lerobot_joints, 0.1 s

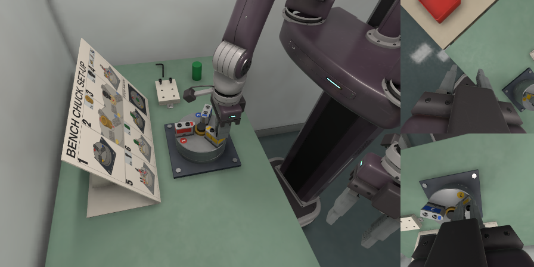R joints -30 33 35 85 1 27 -143, 408 12 128, -1 0 -100, 15 99 0, 16. L joints 30 2 33 128 -13 -2 13, 337 349 229, 31 17 -94, 49 -87 1, 48. Torso joints 813. Base. Camera 633 372 624, -26 -58 -77, -93 37 4
{"right_j1.pos": -29.7, "right_j2.pos": 32.9, "right_j3.pos": 34.8, "right_j4.pos": 85.2, "right_j5.pos": 1.1, "right_j6.pos": 27.3, "right_j7.pos": -143.0, "right_grip.pos": 17, "left_j1.pos": 30.3, "left_j2.pos": 1.6, "left_j3.pos": 32.7, "left_j4.pos": 127.6, "left_j5.pos": -13.4, "left_j6.pos": -2.4, "left_j7.pos": 12.8, "left_grip.pos": 51, "t1.pos": 812.7, "forward.pos": 0.0, "left.pos": 0.0, "turn_left.pos": 0.0}

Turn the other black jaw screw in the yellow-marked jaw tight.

{"right_j1.pos": -29.6, "right_j2.pos": 32.9, "right_j3.pos": 34.8, "right_j4.pos": 85.2, "right_j5.pos": 1.0, "right_j6.pos": 27.4, "right_j7.pos": -142.9, "right_grip.pos": 17, "left_j1.pos": 30.2, "left_j2.pos": 1.5, "left_j3.pos": 32.8, "left_j4.pos": 127.6, "left_j5.pos": -13.4, "left_j6.pos": -2.4, "left_j7.pos": 12.7, "left_grip.pos": 51, "t1.pos": 812.7, "forward.pos": 0.0, "left.pos": 0.0, "turn_left.pos": 0.0}
